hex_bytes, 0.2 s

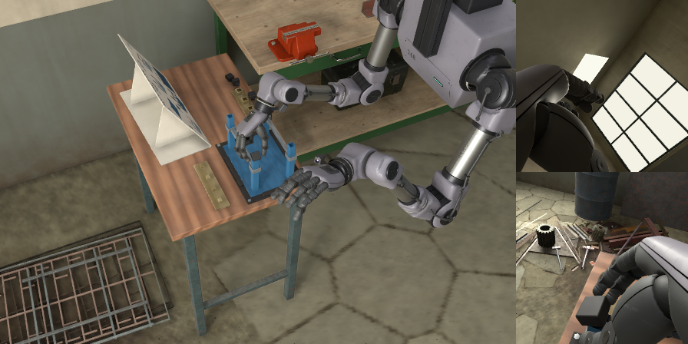R 1 1385 1243, 18 90 -41, -92 0 -39, 39, tips 15 20 124, 23 74 126, 5 74 125, -11 40 66, -27 38 60. L 74 1039 780, -61 43 -67, 39 90 22, 96, tips 15 12 123, 26 -105 124, 5 -106 125, -16 -106 122, -40 -102 103. Base. Camera 1569, 1 76 65, 100 -1 0

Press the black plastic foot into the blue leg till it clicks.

83E8097DC89065881796E80080080080080080080080080080080080E800800800800800800800800800000800800800800800800800800800800800800800800800800800800
